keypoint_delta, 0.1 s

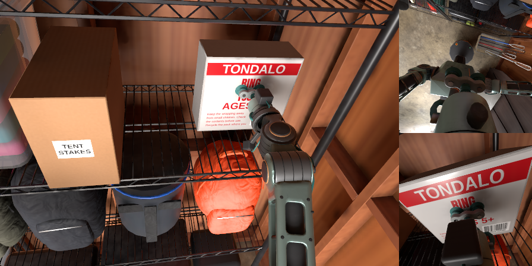R 170 389 600, -17 0 99, 99 0 17, 0. L -352 309 111, 0 100 0, 99 0 16, 40. Camera 544, 7 68 73, 100 -10 0

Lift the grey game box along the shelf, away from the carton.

R505511510502497501502497501 L499499497501501501501501501
